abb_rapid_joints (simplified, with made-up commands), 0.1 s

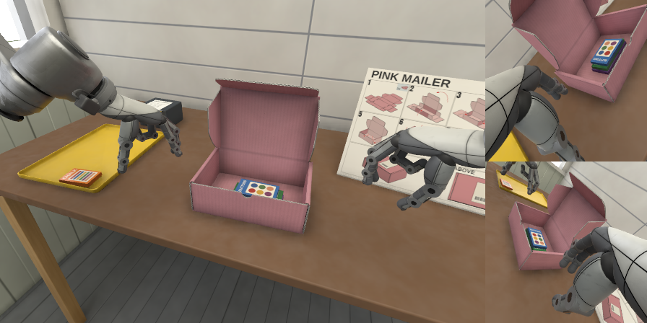R joints 45 88 -69 118 119 -18 -47, 537 -332 153, 14 22 -97, 52 81 26, 44, tips 14 21 134, 26 81 135, 7 81 136, -11 43 71. L joints 74 57 -115 134 8 -59 103, 492 117 121, 1 0 -100, -91 41 -1, 102, tips 9 8 134, 26 -110 136, 7 -110 135, -11 -44 71. Torso joints 800. Base. Camera 122 -234 411, 79 31 -52, 38 -92 3
T_ROB_R: MoveAbsJ [45.0,88.3,-68.9,118.2,119.2,-18.0,-46.7], v10, fine, tool0;
T_ROB_R: g_MoveTo 44.4;
T_ROB_R: Set_thumb [13.6,20.5,134.1];
T_ROB_R: Set_index [26.1,81.3,135.4];
T_ROB_R: Set_middle [6.9,81.0,135.6];
T_ROB_R: Set_ring [-11.1,43.2,71.3];
T_ROB_L: MoveAbsJ [74.3,57.4,-114.8,133.7,7.6,-58.7,102.8], v10, fine, tool0;
T_ROB_L: g_MoveTo 102.0;
T_ROB_L: Set_thumb [9.0,7.9,133.7];
T_ROB_L: Set_index [25.9,-110.3,135.6];
T_ROB_L: Set_middle [7.3,-110.3,135.3];
T_ROB_L: Set_ring [-10.6,-43.5,71.5];
Set_torso [800.4];
Set_base [0.0,0.0,0.0];

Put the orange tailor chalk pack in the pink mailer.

T_ROB_R: MoveAbsJ [45.1,88.3,-68.8,118.2,119.2,-18.1,-46.6], v10, fine, tool0;
T_ROB_R: g_MoveTo 44.5;
T_ROB_R: Set_thumb [14.0,20.7,133.9];
T_ROB_R: Set_index [26.5,80.7,135.6];
T_ROB_R: Set_middle [6.5,81.5,134.8];
T_ROB_R: Set_ring [-11.1,43.2,71.4];
T_ROB_L: MoveAbsJ [74.2,67.8,-118.1,131.1,2.5,-40.1,92.4], v500, fine, tool0;
T_ROB_L: g_MoveTo 101.9;
T_ROB_L: Set_thumb [8.8,8.0,133.9];
T_ROB_L: Set_index [25.9,-110.3,135.8];
T_ROB_L: Set_middle [7.3,-110.5,135.3];
T_ROB_L: Set_ring [-10.6,-43.3,70.8];
Set_torso [799.1];
Set_base [-0.1,0.0,0.0];
